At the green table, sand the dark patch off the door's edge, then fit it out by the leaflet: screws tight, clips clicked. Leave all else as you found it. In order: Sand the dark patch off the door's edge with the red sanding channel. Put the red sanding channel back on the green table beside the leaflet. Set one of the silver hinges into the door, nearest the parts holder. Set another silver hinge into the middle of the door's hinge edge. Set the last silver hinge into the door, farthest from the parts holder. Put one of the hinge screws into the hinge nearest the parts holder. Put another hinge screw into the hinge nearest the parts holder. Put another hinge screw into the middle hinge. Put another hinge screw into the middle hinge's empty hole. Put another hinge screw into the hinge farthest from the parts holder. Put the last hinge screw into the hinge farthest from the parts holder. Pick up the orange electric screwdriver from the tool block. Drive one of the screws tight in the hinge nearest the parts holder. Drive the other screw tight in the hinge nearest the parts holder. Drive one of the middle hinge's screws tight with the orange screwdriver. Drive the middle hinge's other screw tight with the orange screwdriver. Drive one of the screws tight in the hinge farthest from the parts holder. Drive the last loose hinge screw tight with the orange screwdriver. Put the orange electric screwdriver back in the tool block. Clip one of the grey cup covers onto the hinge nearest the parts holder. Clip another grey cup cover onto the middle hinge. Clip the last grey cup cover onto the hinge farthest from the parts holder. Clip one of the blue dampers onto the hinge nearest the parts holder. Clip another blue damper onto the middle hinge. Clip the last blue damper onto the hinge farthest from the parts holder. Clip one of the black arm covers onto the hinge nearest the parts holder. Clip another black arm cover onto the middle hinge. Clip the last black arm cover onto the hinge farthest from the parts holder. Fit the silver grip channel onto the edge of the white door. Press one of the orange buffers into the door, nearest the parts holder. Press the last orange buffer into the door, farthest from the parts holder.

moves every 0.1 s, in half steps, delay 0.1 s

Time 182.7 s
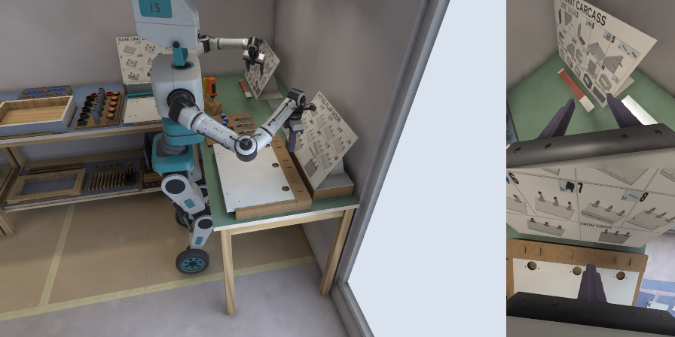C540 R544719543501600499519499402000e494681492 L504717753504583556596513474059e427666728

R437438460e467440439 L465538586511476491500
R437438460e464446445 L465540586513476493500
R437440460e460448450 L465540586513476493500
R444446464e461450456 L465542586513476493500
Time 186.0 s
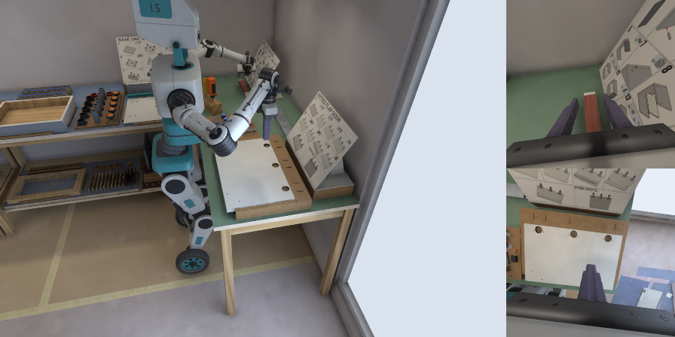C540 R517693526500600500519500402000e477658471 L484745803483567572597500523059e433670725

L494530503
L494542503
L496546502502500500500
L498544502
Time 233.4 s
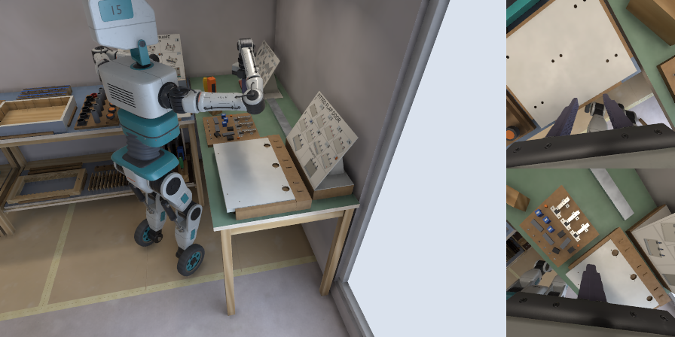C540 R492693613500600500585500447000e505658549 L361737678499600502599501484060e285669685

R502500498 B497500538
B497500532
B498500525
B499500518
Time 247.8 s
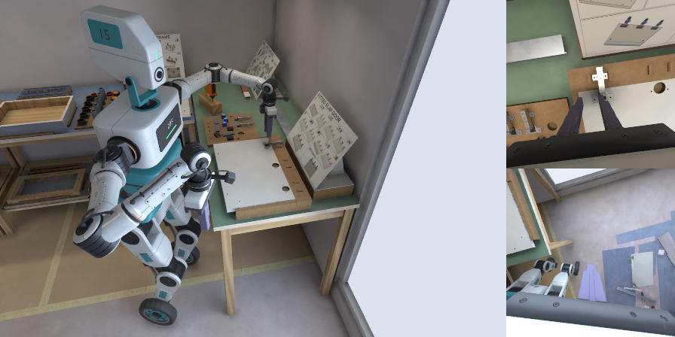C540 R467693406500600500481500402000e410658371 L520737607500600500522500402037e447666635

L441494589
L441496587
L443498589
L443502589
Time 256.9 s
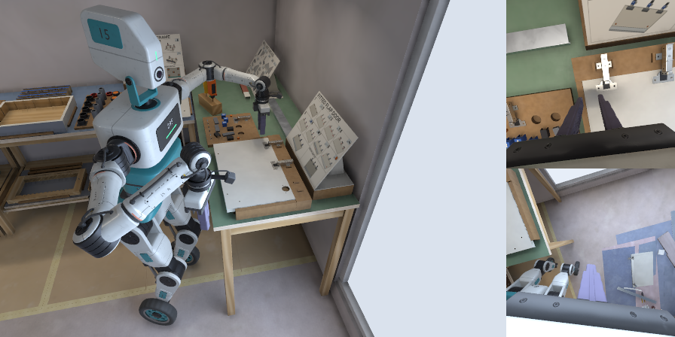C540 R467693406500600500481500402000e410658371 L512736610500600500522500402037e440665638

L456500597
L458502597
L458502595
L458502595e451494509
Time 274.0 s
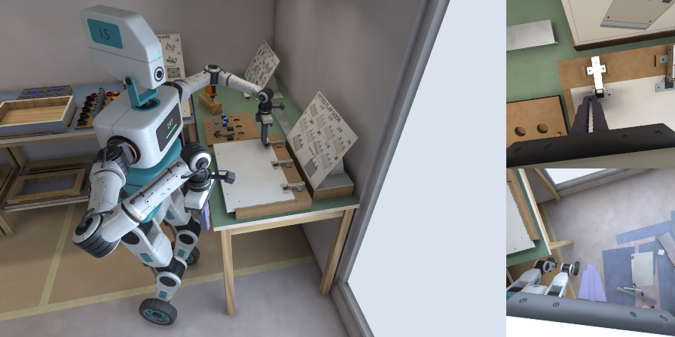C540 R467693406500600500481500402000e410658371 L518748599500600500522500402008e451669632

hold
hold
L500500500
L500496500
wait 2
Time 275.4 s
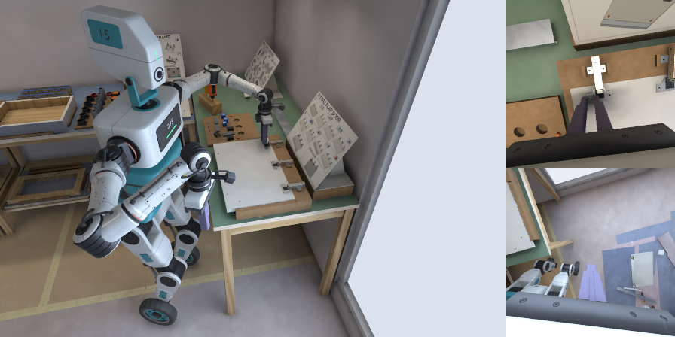C540 R467693406500600500481500402000e410658371 L518748599500600500522500402017e451669632

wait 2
L500480500
L496460502500500500504
L475454511
L448462520
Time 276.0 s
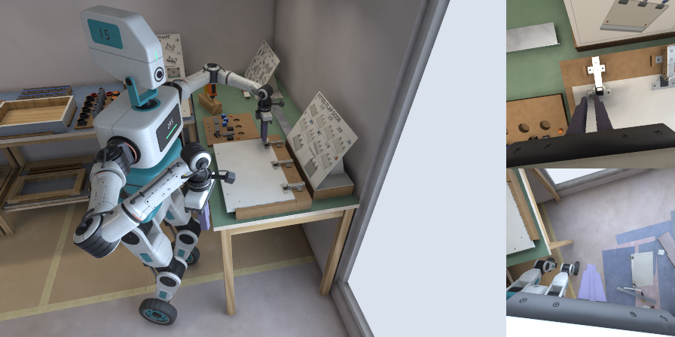C540 R467693406500600500481500402000e410658371 L515741600500600500522500402021e449667634

L427478528
L413494535
L407502538
L407502536
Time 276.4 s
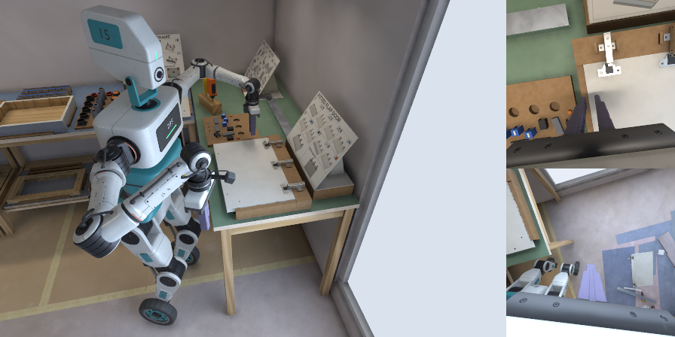C540 R467693406500600500481500402000e410658371 L497738607501600500522500402021e430663641

L407502536
L407506536e402482504
L407508536e399482497
L409508536e400480488
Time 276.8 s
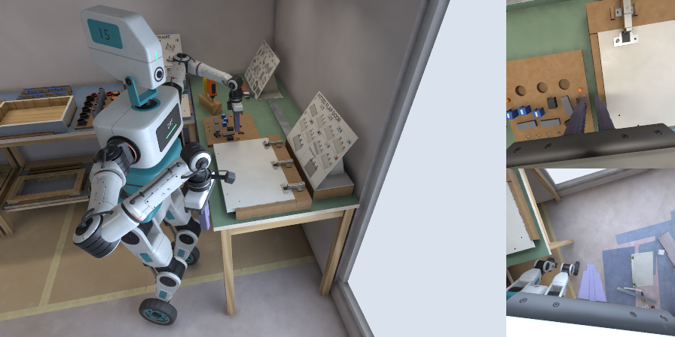C540 R467692406500600500481500402000e410658371 L477739615501600500522500402021e407658642

L407512536e401476480
L409514536e403480472
L409514536e408480466
L411514536e413480461
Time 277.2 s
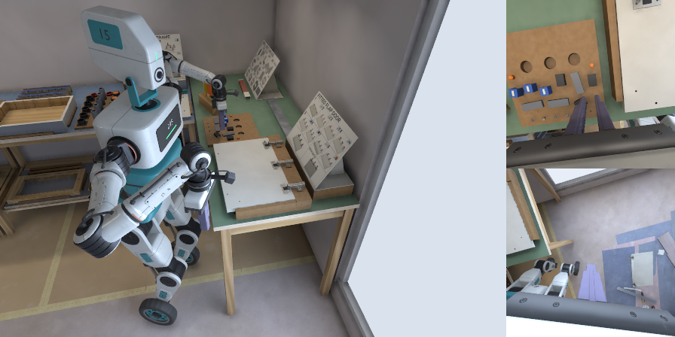C540 R467693406500600500481500402000e410658371 L456742624501600500522500402021e385654636

L421518533e428482461
L436524525e450490469
L463528514e480498486
L485528508e498502498
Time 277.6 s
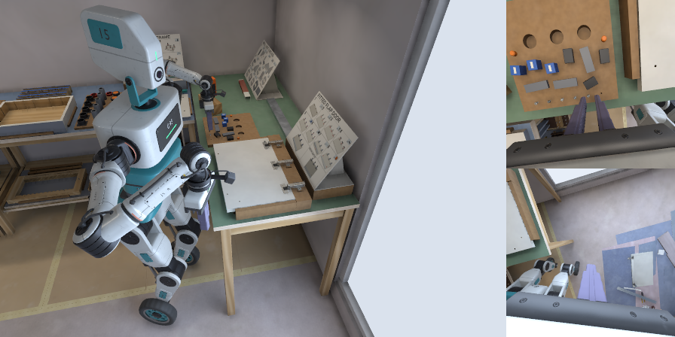C540 R467692406500600500481500402000e410658371 L442747629500600500522500402021e373651629

L496518502
hold
hold
hold
L498512500
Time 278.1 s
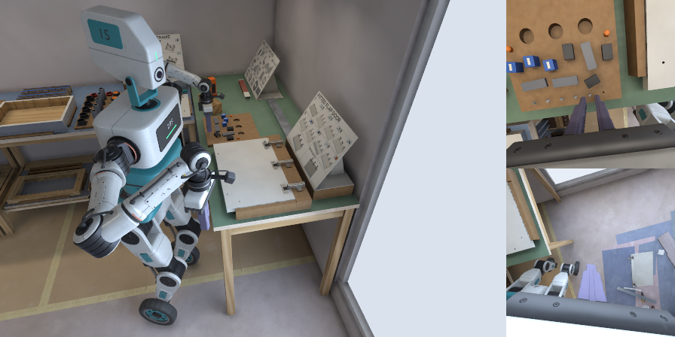C540 R467693406500600500481500402000e410658371 L442750629500600500522500402021e373652629

L498526502
L500530502
L500526500
L500522500
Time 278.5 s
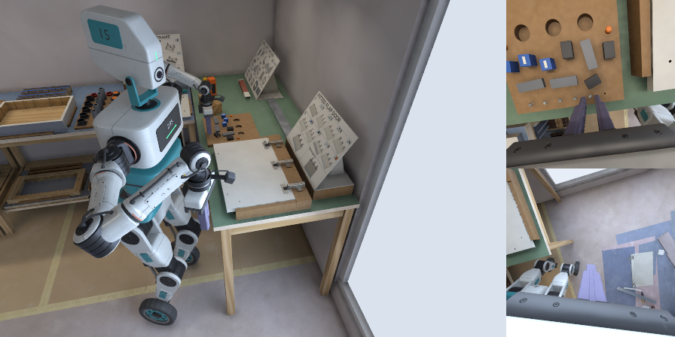C540 R467693406500600500481500402000e410658371 L442755629500600500522500402021e375653631

L500518500
L500510500
hold
hold
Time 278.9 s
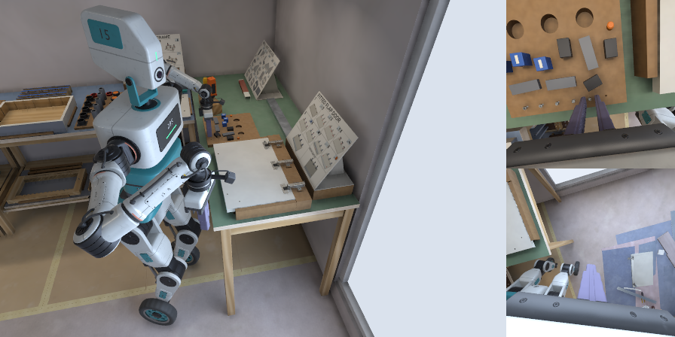C540 R467693406500600500481500402000e410658371 L442758630500600500522500402021e376653632

L500500500500500500479
hold
hold
hold
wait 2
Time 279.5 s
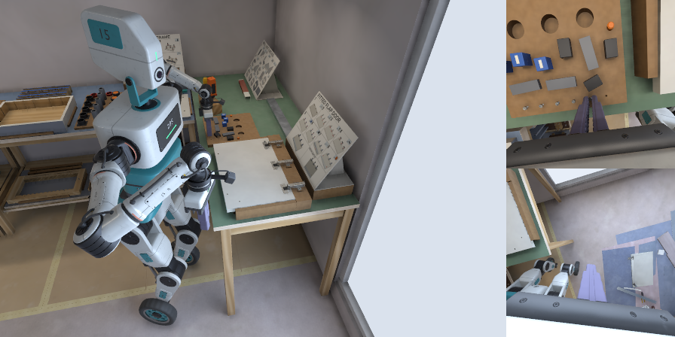C540 R467693406500600500481500402000e410658371 L442758630500600500522500402008e376653632

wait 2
L500480500e487500493
L502460498e485494490
L513444491e495490494
L531440485e506494503
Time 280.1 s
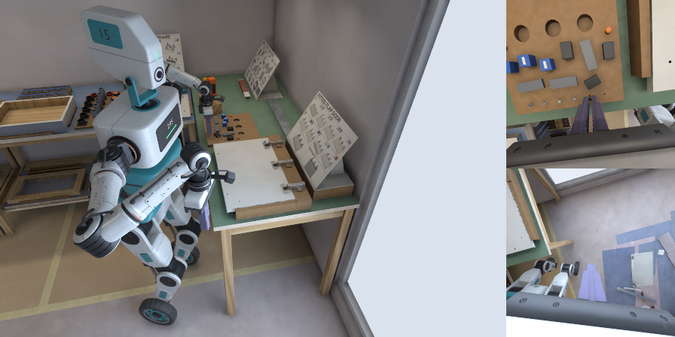C540 R467692406500600500481500402000e410658371 L443750629500600500522500402008e374652630

L557456472e541506524
L576476460e572516539
L588486454e589520543
L587488452e598524536
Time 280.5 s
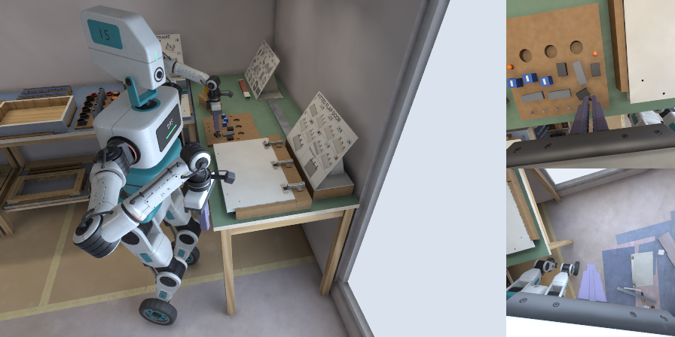C540 R467693406500600500481500402000e410658371 L458743621500600500522500402008e388655637

L587488452e600522530
L586490455e599526522
L588492456
L586494455
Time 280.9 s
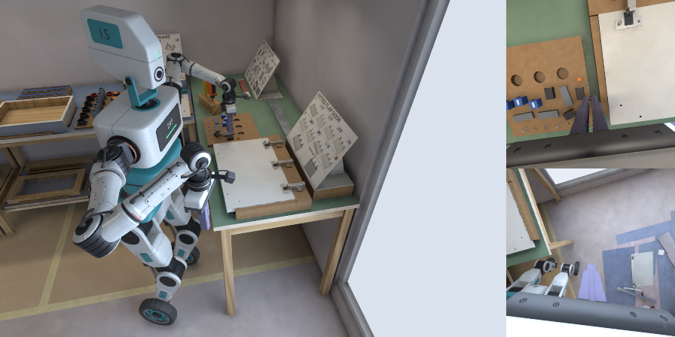C540 R467692406500600500481500402000e410658371 L478741610500600500522500402008e411660642

L587494452
L588496454
L588498454
L586498455
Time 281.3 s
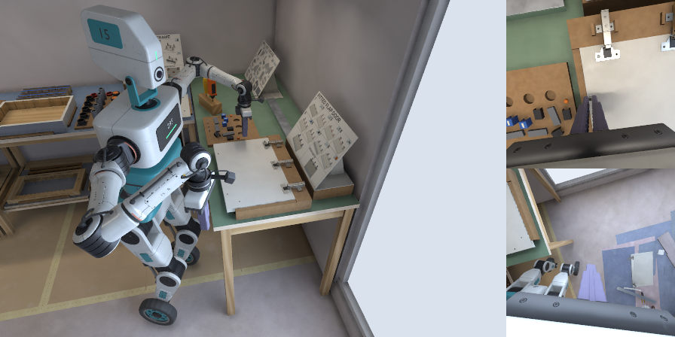C540 R467693406500600500481500402000e410658371 L497740600499600500522500402008e434664640

L586498455
L586502455
L576508460
L561514469
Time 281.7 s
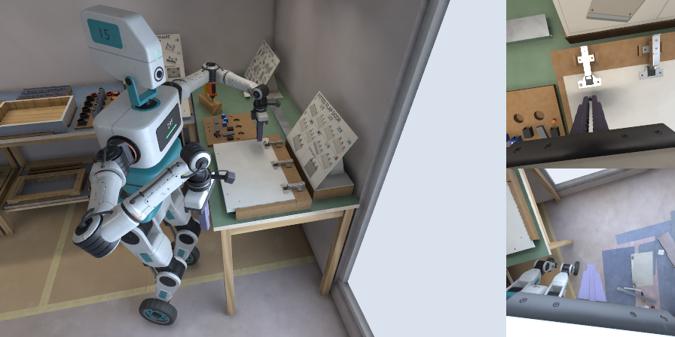C540 R467693406500600500481500402000e410658371 L515740590499600500522500402008e453668631

L536522482
L515526492
L504516498
L500504500
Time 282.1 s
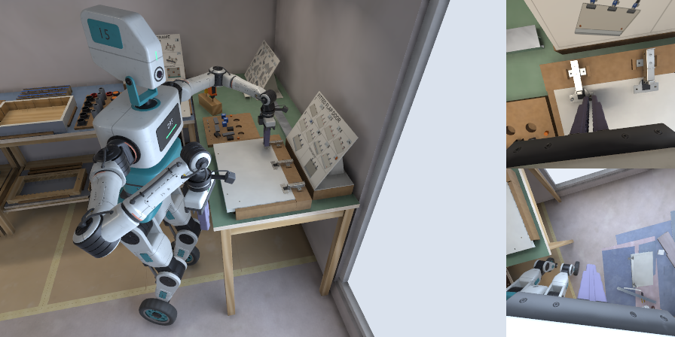C540 R467692406500600500481500402000e410658371 L521745587500600500522500402008e458670628

hold
hold
L500508500
L500514500
L498516500
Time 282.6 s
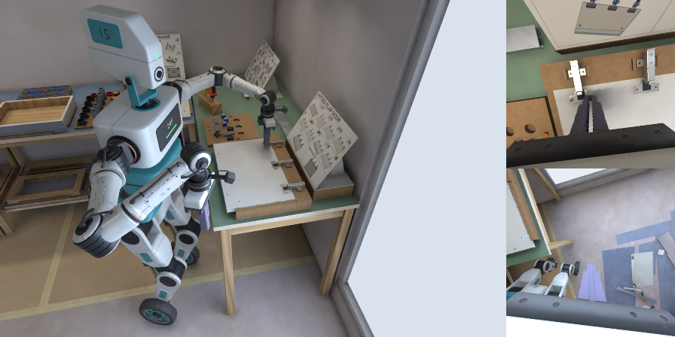C540 R467693406500600500481500402000e410658371 L521746587500600500522500402008e458671628

L498514500
hold
L500508500
hold
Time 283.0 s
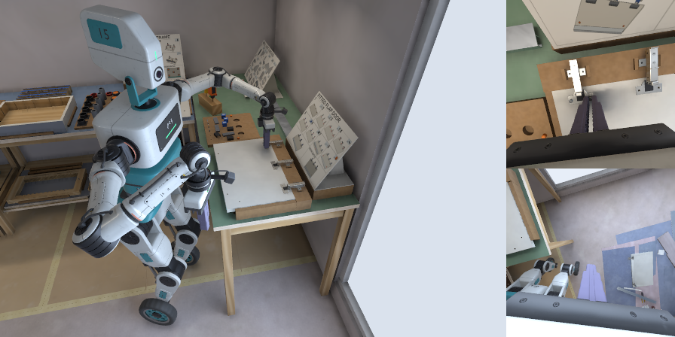C540 R467693406500600500481500402000e410658371 L520747587500600500522500402008e458671628

hold
L500506498
L502504496
L502504498
hold
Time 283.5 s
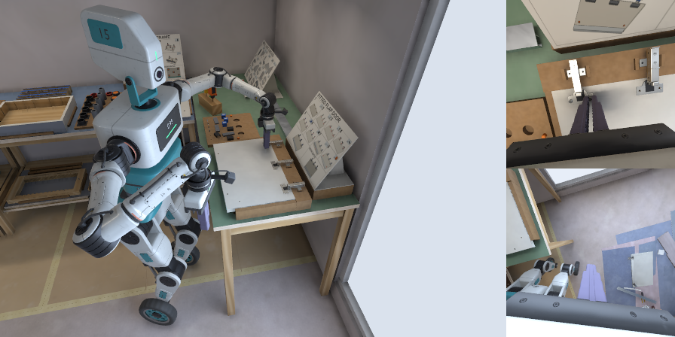C540 R467693406500600500481500402000e410658371 L520748587500600501522501402008e458671628

L502498500
hold
L500498502
L498498502
hold
